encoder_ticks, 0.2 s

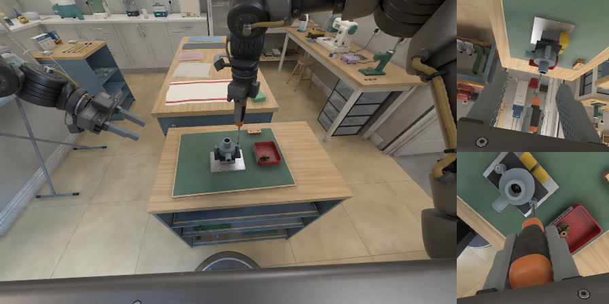R joints 126 4 -115 85 -70 37 107, 545 -58 263, 1 2 -100, 89 -45 0, 29. L joints 107 63 -95 108 -54 41 65, 489 257 259, 0 -75 -66, 100 1 0, 52. Torso joints 735. Base. Head -2 50. Camera 126 -3 567, 65 -3 -76, -4 -100 0
3480,2094,737,3012,1257,2470,3262,29,3269,2767,964,3278,1434,2510,2782,52,735,0,0,2048,2021,2614

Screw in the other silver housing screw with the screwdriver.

3470,2094,748,3011,1241,2458,3627,0,3269,2765,964,3276,1434,2511,2782,52,735,0,0,2048,2021,2614
